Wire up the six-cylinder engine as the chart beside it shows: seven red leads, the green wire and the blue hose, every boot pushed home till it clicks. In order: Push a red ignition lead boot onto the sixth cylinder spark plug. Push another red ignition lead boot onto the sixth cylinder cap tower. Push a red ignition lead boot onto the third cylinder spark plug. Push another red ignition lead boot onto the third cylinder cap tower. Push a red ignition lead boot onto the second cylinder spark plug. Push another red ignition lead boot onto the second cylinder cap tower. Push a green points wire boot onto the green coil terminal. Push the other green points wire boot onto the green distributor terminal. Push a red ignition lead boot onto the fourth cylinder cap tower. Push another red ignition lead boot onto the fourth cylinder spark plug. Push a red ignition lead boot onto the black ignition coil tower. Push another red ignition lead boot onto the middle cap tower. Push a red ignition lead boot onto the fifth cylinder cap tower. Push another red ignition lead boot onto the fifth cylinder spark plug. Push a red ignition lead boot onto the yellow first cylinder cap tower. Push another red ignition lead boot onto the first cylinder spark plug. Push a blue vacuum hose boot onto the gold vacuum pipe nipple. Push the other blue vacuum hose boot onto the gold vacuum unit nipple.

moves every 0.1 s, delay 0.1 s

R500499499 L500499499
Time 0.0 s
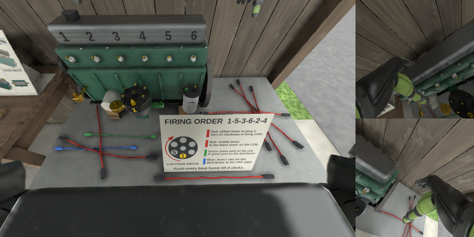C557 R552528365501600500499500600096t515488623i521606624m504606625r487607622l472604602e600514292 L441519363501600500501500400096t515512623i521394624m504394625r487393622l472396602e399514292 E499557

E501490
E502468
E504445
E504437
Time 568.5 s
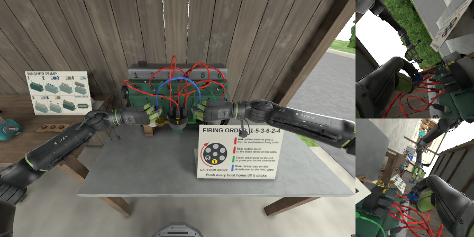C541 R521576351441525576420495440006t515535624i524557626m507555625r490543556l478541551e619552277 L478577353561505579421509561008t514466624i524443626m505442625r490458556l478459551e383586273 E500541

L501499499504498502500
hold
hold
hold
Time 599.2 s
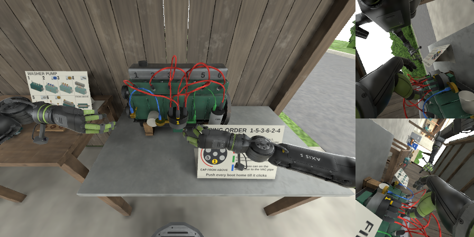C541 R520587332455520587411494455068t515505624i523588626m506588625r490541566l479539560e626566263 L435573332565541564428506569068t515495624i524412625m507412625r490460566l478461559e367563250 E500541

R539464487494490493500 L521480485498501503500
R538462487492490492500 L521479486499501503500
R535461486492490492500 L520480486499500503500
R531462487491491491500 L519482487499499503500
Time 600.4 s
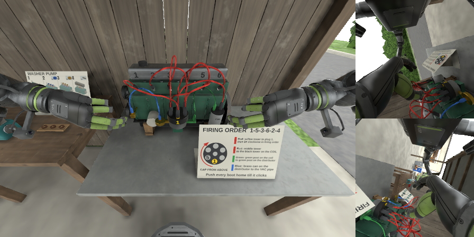C541 R548557319443550565425500434068t515505624i523588626m506588625r490541566l479539560e632552248 L452557320559550564426500568068t515495624i524412625m507412625r490460566l478461559e367560253 E500541

L500499499
hold
L499499499
R499499499
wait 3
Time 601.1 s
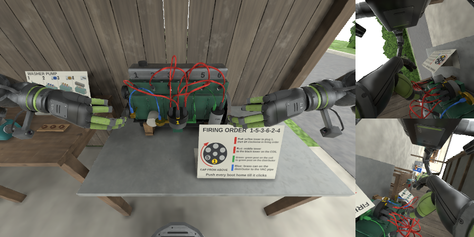C541 R547557319443550565425500434068t515505624i523588626m506588625r490541566l479539560e632552248 L451557320559550564426500568068t515495624i524412625m507412625r490460566l478461559e367560253 E500541

hold
hold
hold
hold
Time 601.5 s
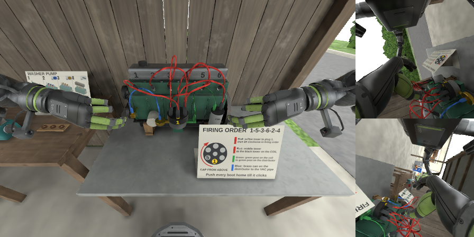C541 R547557319443550565425500434068t515505624i523588626m506588625r490541566l479539560e632552248 L451557320559550564426500568068t515495624i524412625m507412625r490460566l478461559e367560253 E500541

hold
hold
hold
hold
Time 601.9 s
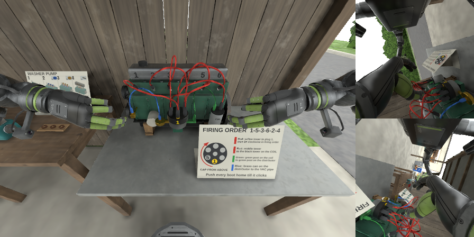C541 R547557319443550565425500434068t515505624i523588626m506588625r490541566l479539560e632552248 L451557320559550564426500568068t515495624i524412625m507412625r490460566l478461559e367560253 E500541

done
